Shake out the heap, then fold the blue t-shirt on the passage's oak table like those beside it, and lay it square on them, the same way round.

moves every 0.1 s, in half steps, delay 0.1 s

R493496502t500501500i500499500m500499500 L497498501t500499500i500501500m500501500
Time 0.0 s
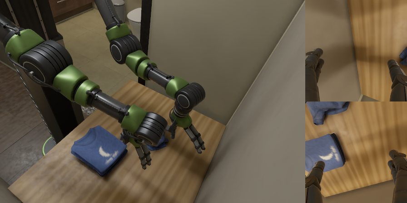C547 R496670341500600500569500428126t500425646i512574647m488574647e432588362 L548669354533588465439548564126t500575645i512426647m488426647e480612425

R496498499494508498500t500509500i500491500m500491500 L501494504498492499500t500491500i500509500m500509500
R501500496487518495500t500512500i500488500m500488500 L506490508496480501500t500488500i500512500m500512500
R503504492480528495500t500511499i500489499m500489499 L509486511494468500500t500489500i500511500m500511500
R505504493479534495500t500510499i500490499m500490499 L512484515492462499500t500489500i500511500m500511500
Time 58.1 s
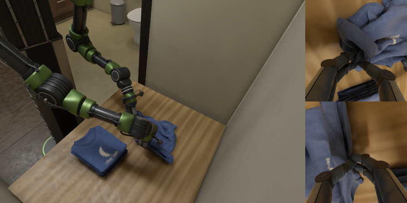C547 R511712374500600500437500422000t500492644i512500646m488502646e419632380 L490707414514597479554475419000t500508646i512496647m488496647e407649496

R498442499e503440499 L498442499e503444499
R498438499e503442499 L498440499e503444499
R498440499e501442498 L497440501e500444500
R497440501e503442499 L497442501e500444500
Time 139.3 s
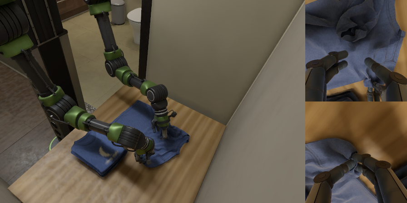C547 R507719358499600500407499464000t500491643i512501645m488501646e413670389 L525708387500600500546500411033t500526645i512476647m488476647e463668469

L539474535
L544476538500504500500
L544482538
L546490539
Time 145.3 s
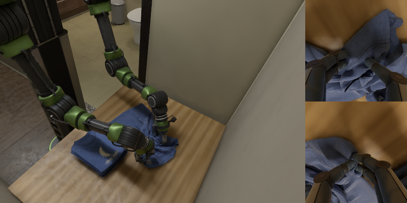C547 R507719358499600500407499464000t500491643i512501645m488501646e413670389 L528719389500600500544500410033t500526645i512476647m488476646e463669470

L523498519
L521498518
L523500520
L521500520
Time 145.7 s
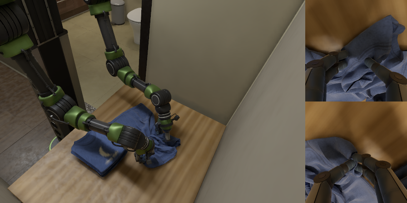C547 R507719358499600500407499464000t500491643i512501645m488501646e413670389 L531719391500600500544500410033t500526645i512476647m488476647e464669470

L521500520
L521498520
L521498520
L521498520
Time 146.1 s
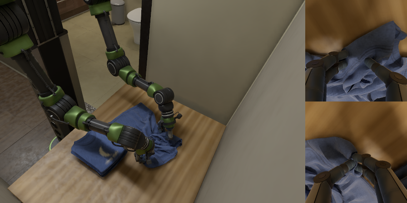C547 R507719358499600500407499464000t500491643i512501645m488501646e413670389 L535719394500600500544500410033t500526645i512476647m488476647e465668471

L523500520
L523500520
L521500520
L521498520
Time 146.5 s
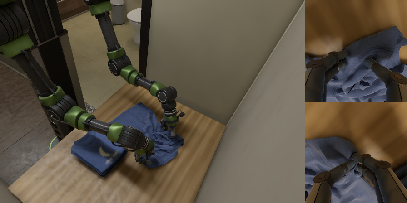C547 R507719358499600500407499464000t500491643i512501645m488501646e413670389 L539719398500600500544500410033t500526645i512476647m488476647e467668472

L521498520
L521498520
L521498520
L523498520
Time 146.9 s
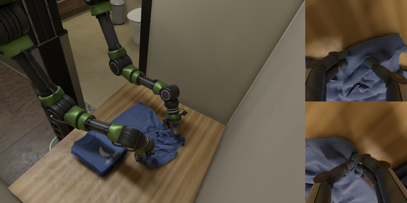C547 R507719358499600500407499464000t500491643i512501645m488501646e413670389 L543719401500600500544500410033t500526645i512476647m488476647e469668473

L523498519
L521498518
L521498520
L521498520
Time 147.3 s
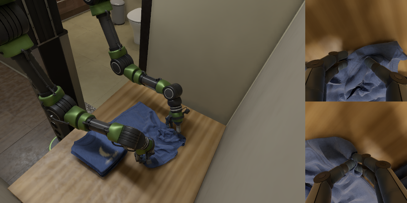C547 R507719358499600500407499464000t500491643i512501645m488501646e413670389 L546719404500600500544500410033t500526645i512476647m488476647e470667473

L519498519
L514498513
L507500509
hold
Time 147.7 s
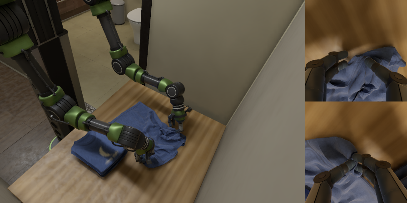C547 R507719358499600500407499464000t500491643i512501645m488501646e413670389 L549719406500600500544500410033t500526645i512476647m488476647e472667473

hold
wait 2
L499472502t500505500i500494500m500494500
L499446502t500510500i500490500m500490500
L504428506499506497500
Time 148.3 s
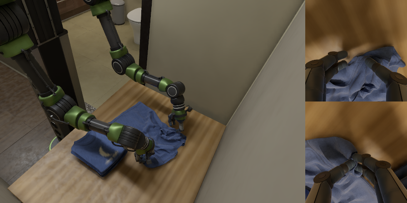C547 R507719358499600500407499464000t500491643i512501645m488501646e413670389 L549717407500600500544500410038t500528645i512473647m488473647e472667474

L509426510498510495500t500505500
L522430516498516493500
L535434523496518492500
L548438527496520492500
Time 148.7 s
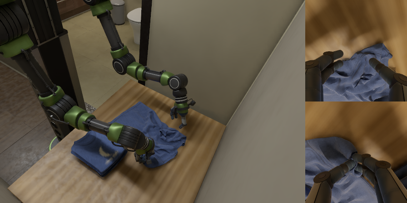C547 R507719358499600500407499464000t500491643i512501645m488501646e413670389 L553704409503600498537497407052t500535645i512466647m488466647e474666474

L557442530494522492500
L560450529495522490500
L562458523495524490500
L566466512496522488500
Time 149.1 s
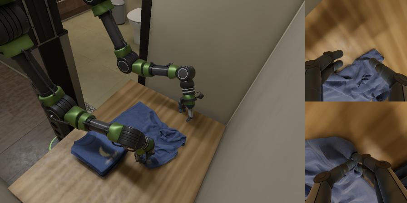C547 R507719358499600500407499464000t500491644i512501645m488501646e413670389 L561697412507600495527494404052t500535645i512466647m488466647e479664474

L569472503496522488500
L549482498
L528490497
hold
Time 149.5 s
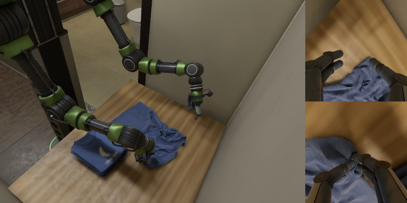C547 R507719358499600500407499464000t500491644i512501645m488501646e413670389 L571693413512599492516490402052t500535645i512466647m488466647e486660473

hold
hold
R501480504499496497500 L499498497t500504500i500496500m500496500
R505462510499492497500 L501498496501502498500t500512500i500488500m500488500
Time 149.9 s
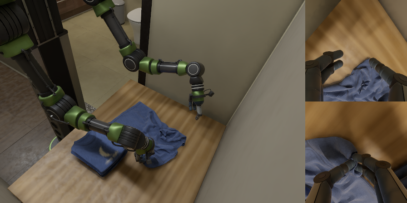C547 R507719358499600500407499464000t500491644i512501645m488501646e413670389 L572693413512599492515490402052t500535645i512466647m488466647e487659473

R507448515498488495500 L503498492t500513500i500487500m500487500
R511446518498486495500 L503498492
R512450521498486495500 L503498492
R513452524497486497500m500475484 L503498492
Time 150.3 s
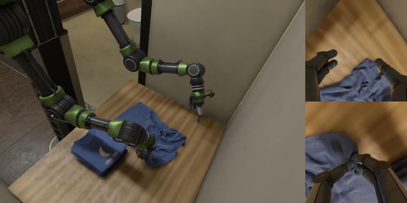C547 R509710360502600498410501457000t500491643i512501645m488501646e414670389 L573693411513599492514490401078t500548645i512453647m488453647e488658472

R514456526497484497500 L503498492500502500500
R515462531497484497500 L503498491
R516464533498482495500 L503498491
R519466538496480494500 L503498491
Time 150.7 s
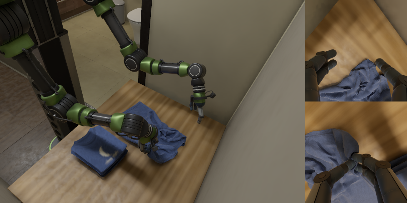C547 R511705364504600497413502451000t500491643i512501645m488501646e415669389 L574693410513599492514491401079t500549645i512452647m488453647e489658472

R520466541496478494500 L505498493
R520470545496478494500 L505498493
R522474548496478494500 L505498493
R522482548496480494500 L503498492500502500500
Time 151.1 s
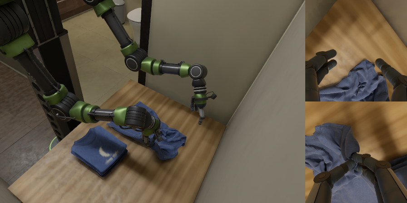C547 R515700371508600495420503440000t500491643i512501645m488501646e417668390 L575693409513599492513491401079t500549645i512452647m488452647e490656471

R522488548498480495500 L503498492
R520496547500480494500 L503498492
R520506547501480492500 L503498491
R520512547503482491500 L503496491
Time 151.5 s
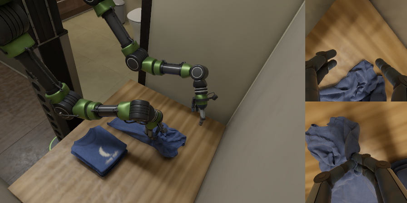C547 R519698379512599495427505431000t500491643i512501645m488501646e419668392 L575693407512599492513491401079t500549645i512452647m488452647e491655470

R518518546504482489500 L503496491501502498500
R517522548504482489500 L503498492
R514526545504482489500 L503498492
R513528541504482489500 L503498492
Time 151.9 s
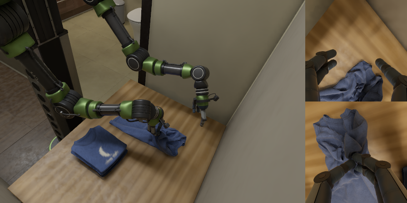C547 R523702387519598498436511424000t500491643i512501645m488501646e419668394 L577693406513599492512491401079t500549645i512452647m488452647e492654469

R512532538506484489500 L503498491
R511536536506486489500 L503498491
R510538533508486490500 L503498491
R509540529508488490500 L503498492500502500500
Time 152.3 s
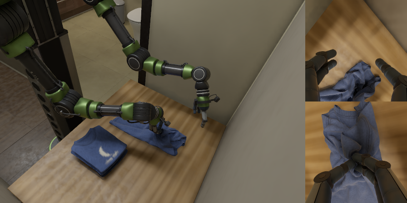C547 R525707393523597502443516419000t500491643i512501645m488501646e418669395 L577693404513599492512491401079t500549645i512452647m488452647e493653468

R505528521507490492500 L502498494
hold
R499504504 L498498499
hold
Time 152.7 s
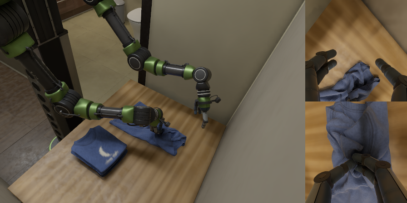C547 R526711396527596507448520417000t500491643i512501645m488501646e417669396 L578693403513599492511491401079t500549645i512452647m488452647e494652467

hold
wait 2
R494484487497506503500 L484498509500498500500
R490470473495512507500 L473500518
R485458463496516511500 L461502527501496503500
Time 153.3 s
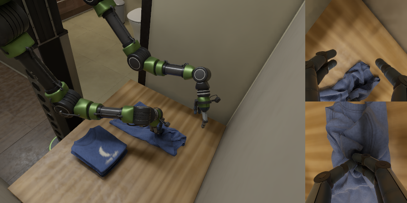C547 R526710395526596506447520418000t500491643i512501645m488501646e417669396 L577693404513599492511491401079t500549645i512452647m488452647e494652467

R481458457495518513500 L458500530501496503500
R480462455498518512500 L456500529501496503500
R478468452498518512500 L458502530501496503500
R477472450501518509500 L459502528501496503500
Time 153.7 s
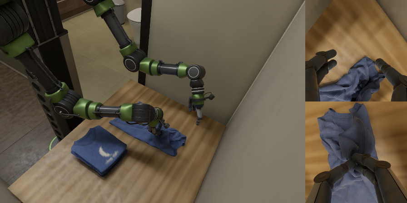C547 R523704387520598502437514424000t500491643i512501645m488501646e418668394 L570693409512599493514492401079t500549645i512452647m488452647e487659471

R473474448502520507500 L458502530503496503500
R471478448504520506500 L456502529502496505500
R468482445506520506500 L456500529502496505500
R470488445507520505500 L458500530501496503500
